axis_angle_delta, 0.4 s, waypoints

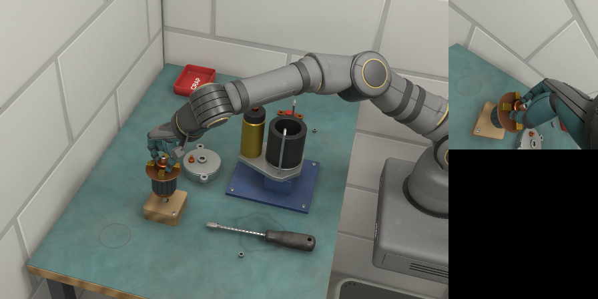R 629 211 143, 0 0 -100, 92 -38 0, 11, tips 17 24 104, 12 56 105, 5 38 53. Base. Camera 320 977 901, 18 -73 -66, -96 -27 4

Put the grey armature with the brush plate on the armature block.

position: 0.0 -0.2 0.3; rotation: -0.90 0.44 0.00 1.3; gripper: 0.0; thumb: 0.2 3.7 -2.1; index: 0.8 -3.7 -2.2; middle: 0.0 0.0 0.0
base: 0.0 0.0 0.0
